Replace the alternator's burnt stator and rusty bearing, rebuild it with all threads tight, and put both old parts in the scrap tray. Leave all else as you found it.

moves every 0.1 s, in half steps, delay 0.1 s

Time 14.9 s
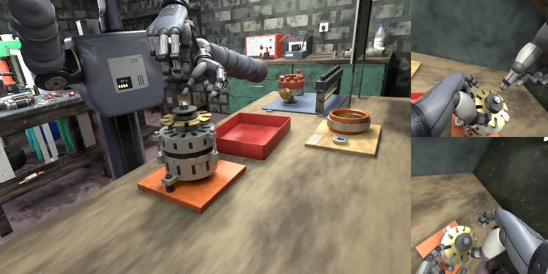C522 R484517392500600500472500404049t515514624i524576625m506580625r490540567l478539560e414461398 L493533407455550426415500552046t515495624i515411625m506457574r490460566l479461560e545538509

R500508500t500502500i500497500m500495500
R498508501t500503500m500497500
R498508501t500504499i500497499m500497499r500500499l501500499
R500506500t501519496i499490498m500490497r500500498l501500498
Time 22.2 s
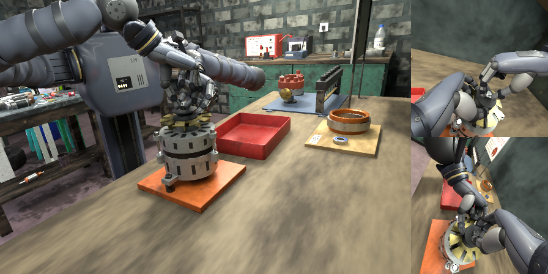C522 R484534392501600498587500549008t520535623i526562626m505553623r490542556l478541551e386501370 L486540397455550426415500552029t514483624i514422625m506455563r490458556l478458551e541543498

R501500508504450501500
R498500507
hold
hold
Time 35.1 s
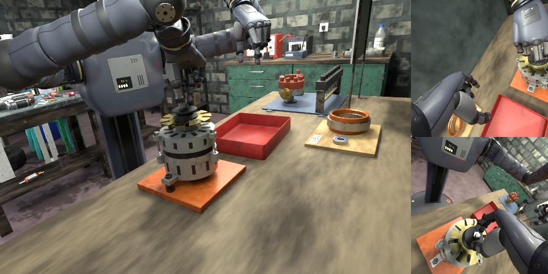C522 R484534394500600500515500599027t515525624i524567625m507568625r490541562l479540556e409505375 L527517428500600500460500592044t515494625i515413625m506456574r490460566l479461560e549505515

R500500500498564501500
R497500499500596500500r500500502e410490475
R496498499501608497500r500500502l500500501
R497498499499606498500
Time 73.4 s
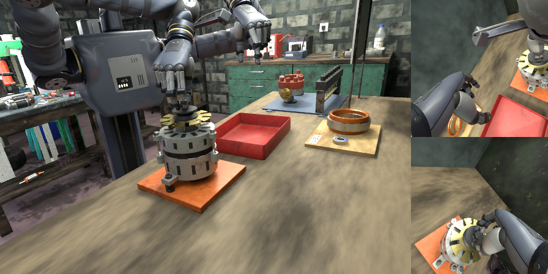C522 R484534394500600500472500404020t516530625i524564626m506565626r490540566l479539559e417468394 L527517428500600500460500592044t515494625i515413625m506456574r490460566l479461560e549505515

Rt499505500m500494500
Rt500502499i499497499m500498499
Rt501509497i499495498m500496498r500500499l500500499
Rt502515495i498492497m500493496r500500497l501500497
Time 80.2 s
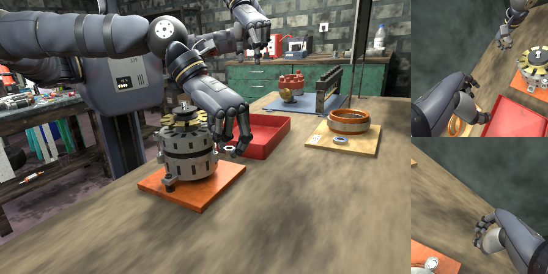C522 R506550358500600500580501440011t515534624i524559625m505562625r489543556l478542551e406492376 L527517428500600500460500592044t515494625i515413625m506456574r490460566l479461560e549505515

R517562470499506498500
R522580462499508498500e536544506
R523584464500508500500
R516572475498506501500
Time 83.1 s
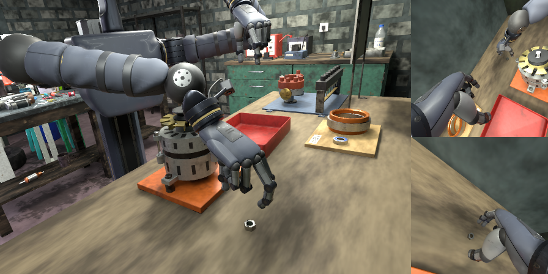C522 R511566351500600499576500435069t515505624i524589626m506589626r490541566l478539559e414503377 L527517428500600500460500592044t515494625i515413625m506456574r490460566l479461560e549505515

R485448523501496502500e480464499
R487448524501496502500e481464500
R485448524500496500500e478468499
R484450525502496499500e477470500
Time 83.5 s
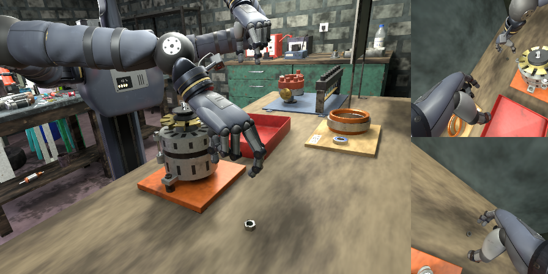C522 R507554357500600499578500437070t515504624i524589626m506589626r490541566l478539559e409495377 L527517428500600500460500592044t515494625i515413625m506456574r490460566l479461560e549505515

R484450525502496499500
R484450525500496500500
R481454530501496502500
R479458535501496502500
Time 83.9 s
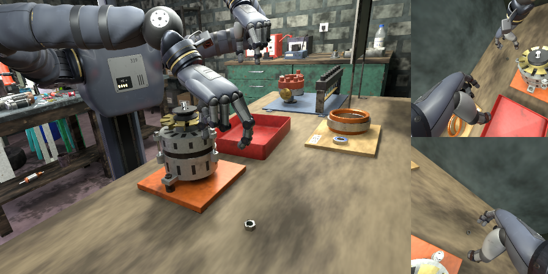C522 R504543362500600500580500440070t515504624i524589626m506589626r490541566l478539559e404489377 L527517428500600500460500592044t515494625i515413625m506456574r490460566l479461560e549505515

R477460536500496500500
R477462536500496500500
R476468539
R475472543500496500500e479474506
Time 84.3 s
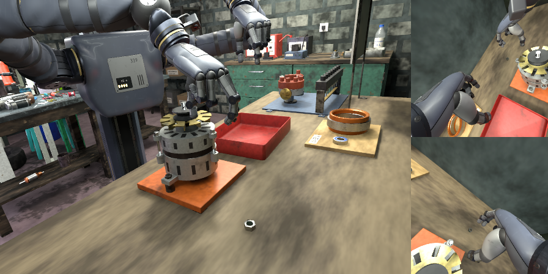C522 R499535370500600500582500442070t515504624i524589626m506589626r490541566l478539559e398484377 L527517428500600500460500592044t515494625i515413625m506456574r490460566l479461560e549505515

R473474544500496500500e474474505
R470476547501496502500e476478504
R460480561503494501500e470480505
R452488575502494499500e466480506
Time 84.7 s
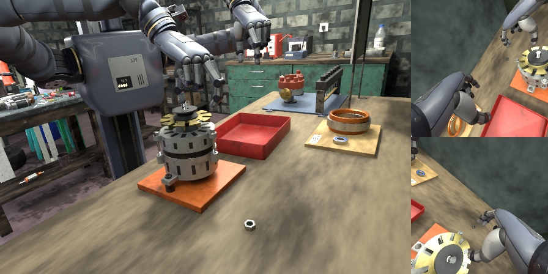C522 R492529381500600500583500445070t515504624i524589626m506589626r490541566l478539559e393479378 L527517428500600500460500592044t515494625i515413625m506456574r490460566l479461560e549505515

R459494568500494500500
R469496549
R485500524
hold
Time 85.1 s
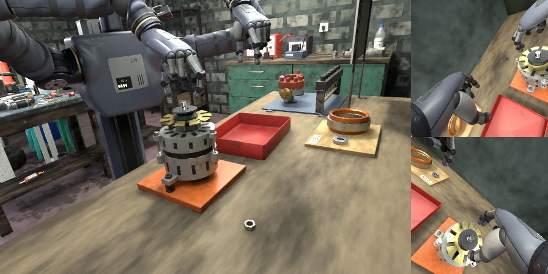C522 R484528393500600499585499447070t515504624i524589626m506589626r490541566l478539559e387475379 L527517428500600500460500592044t515494625i515413625m506456574r490460566l479461560e549505515

R500502500
hold
R500502500
R500520500
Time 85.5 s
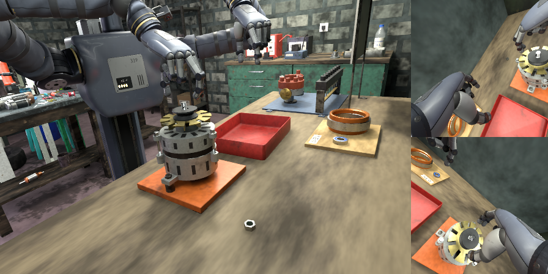C522 R484528394500600500585500447070t515504624i524589626m506589626r490541566l478539559e387475379 L527517428500600500460500592044t515494625i515413625m506456574r490460566l479461560e549505515

R500540500
R500548500
R500544500
R498526501
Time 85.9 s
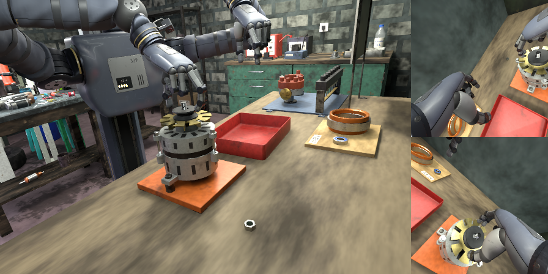C522 R484536394500600500585500447070t515504624i524589626m506589626r490541566l478539559e388478377 L527517428500600500460500592044t515494625i515413625m506456574r490460566l479461560e549505515

R500508500
R500500500
Rt500505500i500497500m500496500
Rt500506500i500496500m500495500
Rt500506500i500496500m500495500
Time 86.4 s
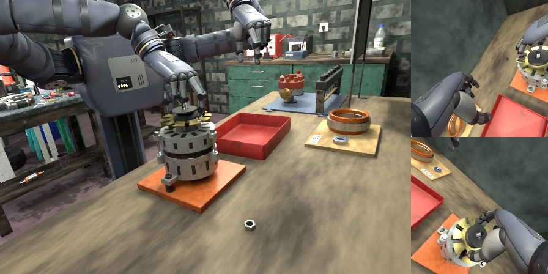C522 R484539394500600500585500447068t515505624i524588626m506588626r490541566l478539559e388480377 L527517428500600500460500592044t515494625i515413625m506456574r490460566l479461560e549505515

Rt500505500i500496500m500495500
Rt500505500i500496500m500495500
Rt500504500i500496500m500495500
Rt500499500i500495500m500495500
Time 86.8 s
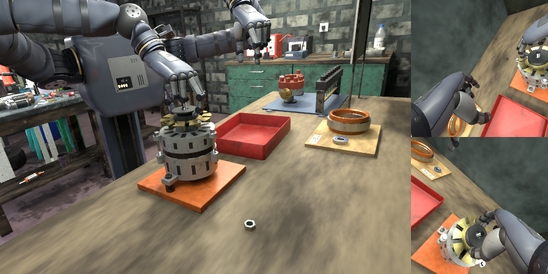C522 R484538394500600500585500447056t515512624i524583626m506581626r490541566l478539559e388480377 L527517428500600500460500592044t515494625i515413625m506456574r490460566l479461560e549505515

Ri500495500m500500499
Rt500501500i500500499m500499500
Rt501511499i500498499m500496499r500500499l501500499
Rt501519498i499494499m500491498r500500497l501501497
Rt501523496i499490499m500489497
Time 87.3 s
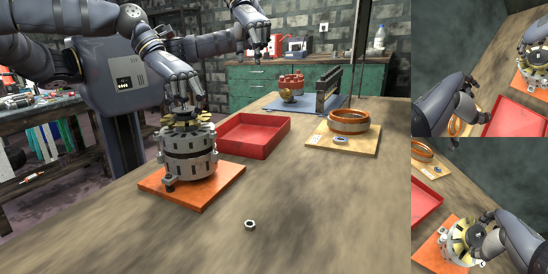C522 R484538394500600500585500447052t515513624i524580625m506580625r490540565l478539559e388480377 L527517428500600500460500592044t515494625i515413625m506456574r490460566l479461560e549505515

Rr500500497l501501497
Rt501522496i499489499m500487497r500500497
Rl500500498
Rr500500497l500500498
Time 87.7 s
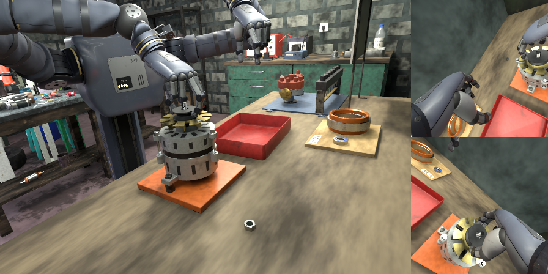C522 R484538394500600500585500447050t515514624i524579625m506579625r490540561l479540555e388480377 L527517428500600500460500592044t515494625i515413625m506456574r490460566l479461560e549505515

hold
R500496500r500501497l500501498
R500482500e498486505
R500466500e495480508
R501458502r500501498l500501499e495482508
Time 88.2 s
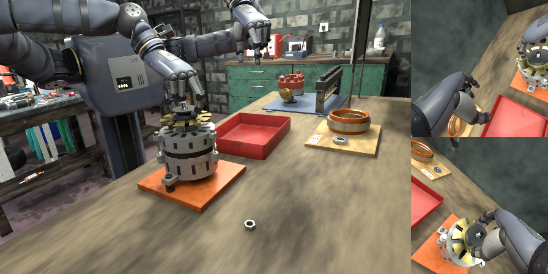C522 R484537393500600500585500447050t515514624i524579625m506579625r490541558l478541552e388479377 L527517428500600500460500592044t515494625i515413625m506456574r490460566l479461560e549505515

R501456502e495484508
R498458501e494484506
R497464499e496488506
R500478500e497492503
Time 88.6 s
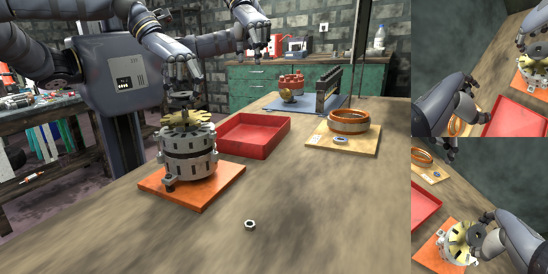C522 R484528394500600500585500447050t515514624i524579625m506579625r490542556l478542551e387475379 L527517428500600500460500592044t515494625i515413625m506456574r490460566l479461560e549505515

hold
hold
hold
R477498485500504500500
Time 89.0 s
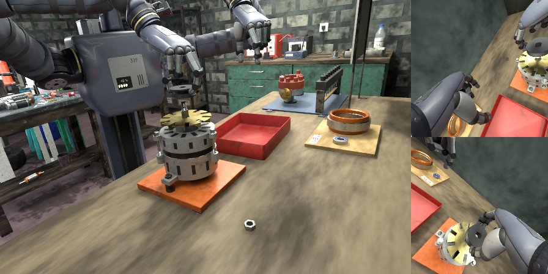C522 R484526394500600500585500447050t515514624i524579625m506579625r490542556l478542551e386474379 L527517428500600500460500592044t515494625i515413625m506456574r490460566l479461560e549505515

R454500466500508500500
R432506448500514500500
R421512439500516500500e419520493
R432520448500514500500e431520497
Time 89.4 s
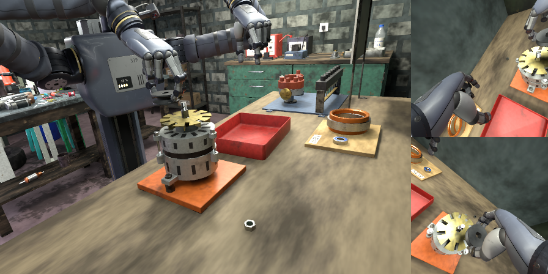C522 R473527385500600500581500441050t515514624i524579625m506579625r490542556l478542551e377477378 L527517428500600500460500592044t515494625i515413625m506456574r490460566l479461560e549505515

R450526463500512500500e450522497
R462528471500510500500e461522497
R462530471501510502500e463520498
R463534473501510502500
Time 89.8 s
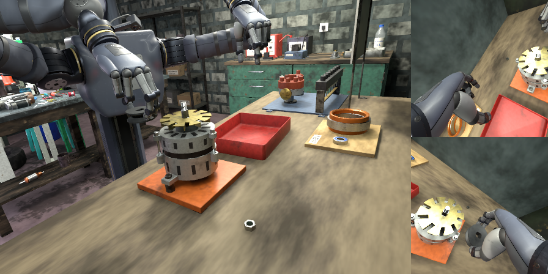C522 R462533376500600500575500434050t515514624i524579625m506579625r490542556l478542551e364482377 L527517428500600500460500592044t515494625i515413625m506456574r490460566l479461560e549505515

R465540474498510501500
R468542477498510501500
R470544477500510500500
R474546480500508500500
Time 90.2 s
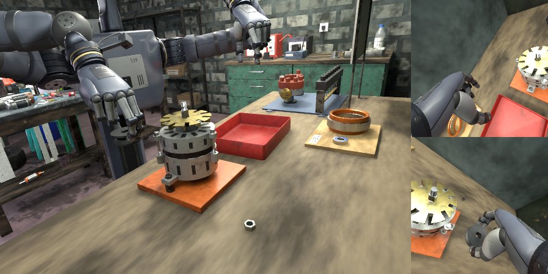C522 R455542371500600500570500428050t515514624i524579625m506579625r490542556l478542551e358487376 L527517428500600500460500592044t515494625i515413625m506456574r490460566l479461560e549505515

R477550483500510500500
R479550484500510500500e489518498
R479554484500510500500e487518498
R474570480500512500500e489530498
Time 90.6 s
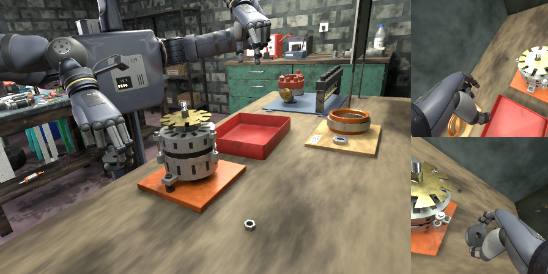C522 R450554366500600500565500424050t515514624i524579625m506579625r490542556l478542551e354493376 L527517428500600500460500592044t515494625i515413625m506456574r490460566l479461560e549505515

R468586477500516500500e488538496
R474576480500514500500e494532496
R483560487500510500500e501524496
R489546493
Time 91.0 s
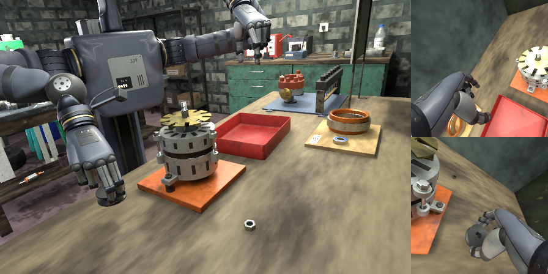C522 R444571362500600500557500418050t515514624i524579625m506579625r490542556l478542551e352500375 L527517428500600500460500592044t515494625i515413625m506456574r490460566l479461560e549505515

R495538498498502501500
R497534499
R498532501500500500500t501517498i499492499m500491498r500501500
R498518501t500506500i500497500m500497500
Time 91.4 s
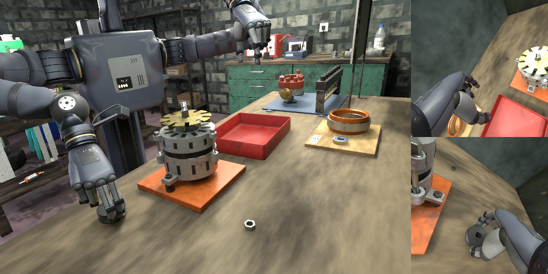C522 R443580361500600500555500417050t515514624i524579625m506579625r490542556l478542551e353504374 L527517428500600500460500592044t515494625i515413625m506456574r490460566l479461560e549505515

R501504502t500499500i500501500m500501500r500499500
Rt500498500i500502500m500502500r500499500
Rt500497500i500504500m500503500
Rt500496500i500504500m500504500
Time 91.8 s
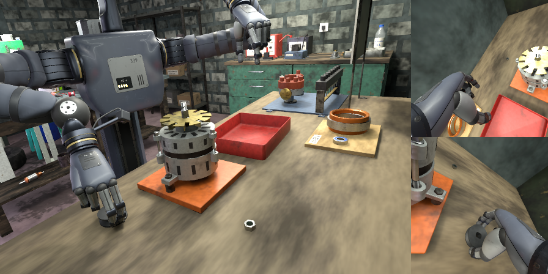C522 R443581361500600500555500417055t515511624i524580625m506581625r490542556l478542551e353505374 L527517428500600500460500592044t515494625i515413625m506456574r490460566l479461560e549505515

Rt500494500i500507500m500507500r500500503l501498502
Rr500499504l500499503
Rt500498500r500499507l501498505
Rl500499504
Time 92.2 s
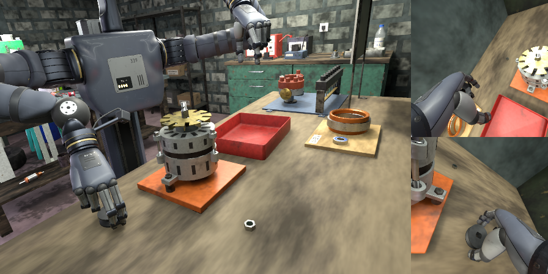C522 R443581361500600500555500417067t515505624i524587625m506588625r490541560l478541554e353505374 L527517428500600500460500592044t515494625i515413625m506456574r490460566l479461560e549505515

Rr500500504l500500502
Rl500500502
Rr500500502l501499502
Rl501499502
hold
R500496500l500500501
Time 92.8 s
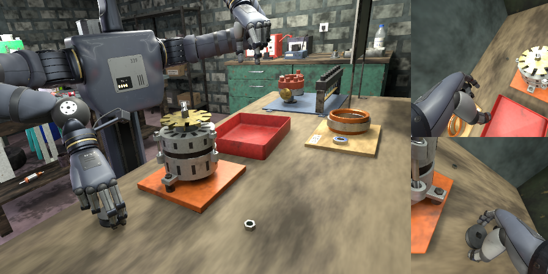C522 R443581361500600500555500417068t515505624i524588625m506588625r490540566l479539559e353505374 L527517428500600500460500592044t515494625i515413625m506456574r490460566l479461560e549505515

R500474500
R500450500
R500442500e486474507
R498448501e492476507
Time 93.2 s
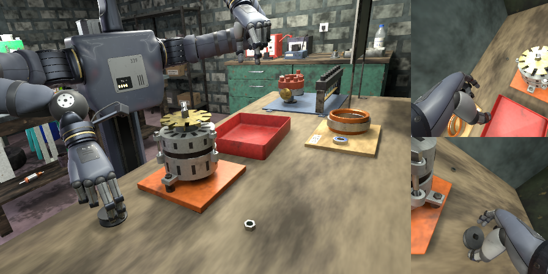C522 R443576361500600500555500417068t515505624i524588625m506588625r490540566l479539560e352503374 L527517428500600500460500592044t515494625i515413625m506456574r490460566l479461560e549505515

R500470500e495486504
hold
R499500498
hold
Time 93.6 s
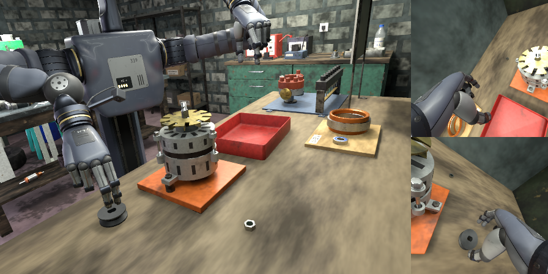C522 R443569361500600500555500417068t515505624i524588625m506588625r490540566l479539560e351500375 L527517428500600500460500592044t515494625i515413625m506456574r490460566l479461560e549505515

Ri500501500
Rt500495500i499507499m500503500r500500501
Rt500481498i499521494m499514497r499501515l500499505
Rt499469491i498533487m499529491r497523541l499507530
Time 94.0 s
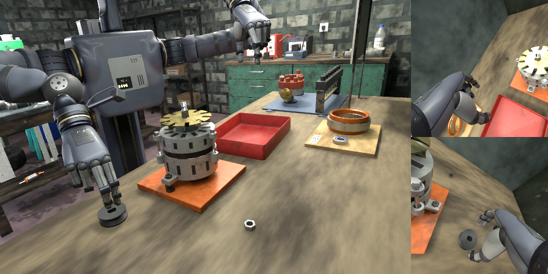C522 R443568361500600500555500417074t514502624i524593625m506590625r490540567l479539560e350500375 L527517428500600500460500592044t515494625i515413625m506456574r490460566l479461560e549505515

Rt500467484i498529486m498530488r496565544l495541544
Rt498478485i498520487m498525487r497581522l488578523
Rt500489490i499510493m499515491r501559499l491576492
Rt501495495l497543479
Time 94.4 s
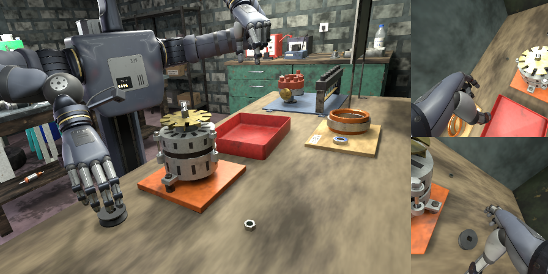C522 R443569361500600500555500417096t513466610i521627609m504625612r486611614l470598603e350500375 L527517428500600500460500592044t515494625i515413625m506456574r490460566l479461560e549505515

Rm500503498r501513493
R501494502t501503503i500496504m500495504r500500502l503497503
R506474506t500505505i500495505l502498503
R515452512499502498500i500494505m500495504l501497503
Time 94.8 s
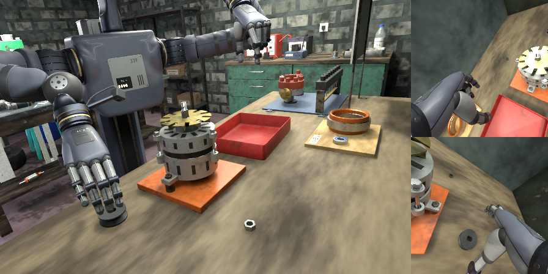C522 R443568361500600500555500417096t515465609i521628609m504627611r488626609l470621589e350500375 L527517428500600500460500592044t515494625i515413625m506456574r490460566l479461560e549505515

R517442513t500505504i500494505m500496504r500497502l501498502
R516444514500504500500i500496503m500497503
R515446512t500503502e518468502
R515446512498502501500i500497501m500498500
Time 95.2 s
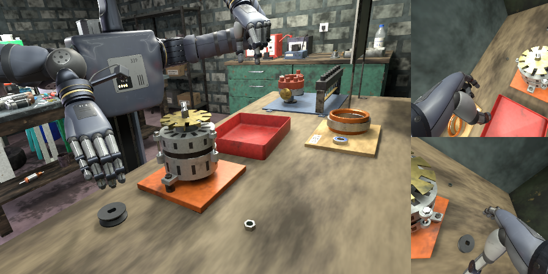C522 R446555364501600500553500415096t515471613i521621615m504622616r488622612l472617592e352495375 L527517428500600500460500592044t515494625i515413625m506456574r490460566l479461560e549505515

R518448515498502501500t500501500i500499500m500499500
R524450519500504500500
R526450520i500501499m500501500
R526452520500502500500i500501500
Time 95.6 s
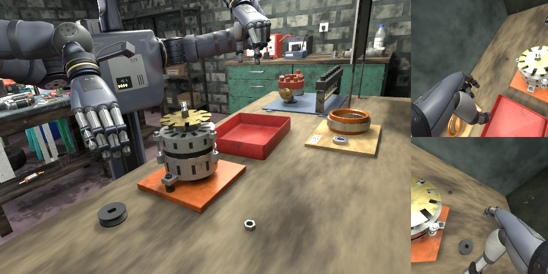C522 R451544368501600499551499414096t515473614i521620615m504621616r488622612l472617592e357489376 L527517428500600500460500592044t515494625i515413625m506456574r490460566l479461560e549505515

R532458525500502500500e537466504
R538462529499504498500e544464505
R539466531e544468505
R539468531498502501500
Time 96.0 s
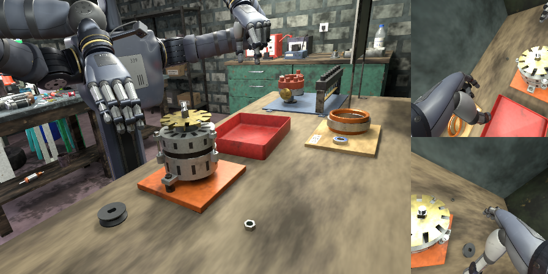C522 R458535373501600499549498413096t515473614i521621615m504622616r488622612l472617592e365482377 L527517428500600500460500592044t515494625i515413625m506456574r490460566l479461560e549505515

R541476532498502501500
R545484535500504500500
R547486536
R550488537499502498500e560476514
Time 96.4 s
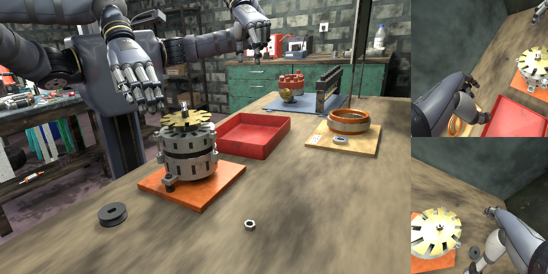C522 R468530381501600498547498412096t515473614i521621615m504622616r488622612l472617592e377476378 L527517428500600500460500592044t515494625i515413625m506456574r490460566l479461560e549505515

R561492546497504499500e575474520
R571494555497504499500e590478525
R563496550500504500500e576486523
R545498535e554492519
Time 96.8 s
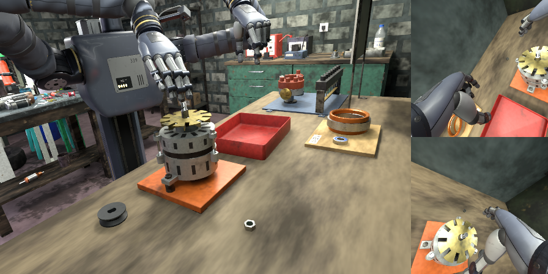C522 R481528391501600497545497411096t515473614i521621615m504622616r488622612l472617592e393471382 L527517428500600500460500592044t515494625i515413625m506456574r490460566l479461560e549505515

R521500518
R504500505499500498500
hold
hold
